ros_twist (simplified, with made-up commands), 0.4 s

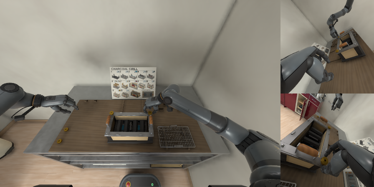R 497 -66 152, 0 0 -100, 23 97 0, 19, tips 17 22 124, 26 71 125, 6 44 74, -13 41 66. L 458 405 231, 13 -28 -95, -39 86 -31, 20, tips 17 -21 123, 26 -71 125, 6 -44 75, -13 -41 67. Base. Head 0 45. Camera 132 0 694, 71 0 -71, 0 -100 0

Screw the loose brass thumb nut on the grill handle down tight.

right_twist: {linear: {x: -0.047, y: -0.043, z: -0.001}, angular: {x: 0.00, y: 0.00, z: 0.00}}
right_gripper: {position: 0.018}
right_thumb: {thumb_x: 0.000, thumb_y: 0.000, thumb_z: 0.000}
right_index: {index_x: 0.000, index_y: 0.000, index_z: 0.000}
right_middle: {middle_x: 0.000, middle_y: 0.000, middle_z: 0.000}
right_ring: {ring_x: 0.000, ring_y: 0.000, ring_z: 0.000}
left_twist: {linear: {x: 0.000, y: 0.000, z: 0.000}, angular: {x: 0.00, y: 0.00, z: 0.00}}
left_gripper: {position: 0.020}
left_thumb: {thumb_x: 0.000, thumb_y: 0.000, thumb_z: 0.000}
left_index: {index_x: 0.000, index_y: 0.000, index_z: 0.000}
left_middle: {middle_x: 0.000, middle_y: 0.000, middle_z: 0.000}
left_ring: {ring_x: 0.000, ring_y: 0.000, ring_z: 0.000}
cmd_vel: {linear: {x: 0.000, y: 0.000}, angular: {z: 0.000}}
head: {pan: 0.00, tilt: 0.00}
